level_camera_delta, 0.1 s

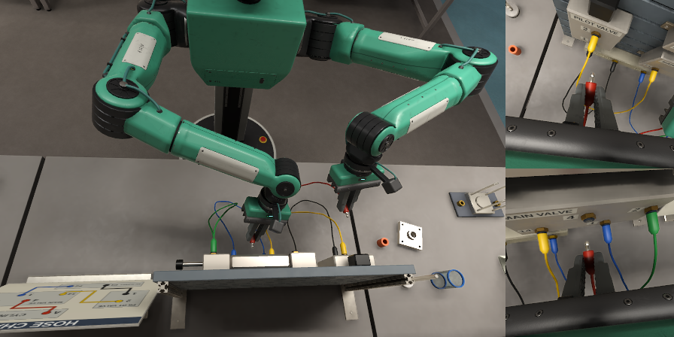R 98 752 171, -22 87 -44, -97 -26 -3, 13. L 312 637 228, 9 91 -41, -98 0 -21, 13. Base. Camera 939, 11 89 44, 99 -13 0

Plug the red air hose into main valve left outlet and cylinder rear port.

R500503493500499500487 L499501496500501499487 B500500500
